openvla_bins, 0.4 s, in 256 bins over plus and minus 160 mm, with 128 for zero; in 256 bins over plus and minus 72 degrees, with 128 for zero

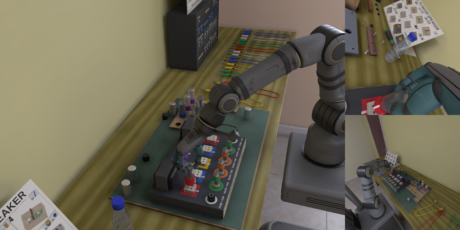R 46 145 930, 6 83 56, -94 23 -25, 20, tips 13 21 105, 18 54 106, 3 55 105. Base. Camera 781, -5 -83 -55

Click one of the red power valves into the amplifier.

129 131 132 129 128 130 17 128 128 128 128 128 128 128 128 128 128 128 128
